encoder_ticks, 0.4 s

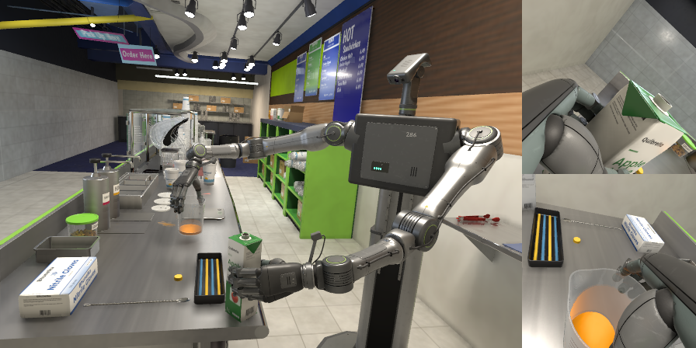R joints 4 74 74 102 -61 -28, 534 -705 147, -4 21 -98, 98 19 0, 114, tips 19 -6 147, 25 133 142, 4 125 149, -15 123 145, -33 122 123. L joints 53 -10 36 79 -40 -4, 793 -209 138, -15 -96 -24, -99 16 -1, 61, tips 18 -17 148, 24 -95 149, 5 -96 149, -15 -96 145, -33 -106 130. Torso joints 865. Camera 1430 272 559, -80 -56 -19, -58 81 6
2096,2894,2893,3204,1349,1731,114,19,-6,147,25,133,142,4,125,149,-15,123,145,-33,122,123,2647,1938,2453,2951,1591,2002,61,18,-17,148,24,-95,149,5,-96,149,-15,-96,145,-33,-106,130,865

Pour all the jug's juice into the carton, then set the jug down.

2213,2829,2957,3057,1246,1727,102,17,13,148,25,115,148,5,108,150,-14,123,145,-33,122,123,2646,1938,2455,2946,1590,2009,47,21,-51,141,24,-76,146,5,-87,147,-15,-91,144,-33,-106,130,865
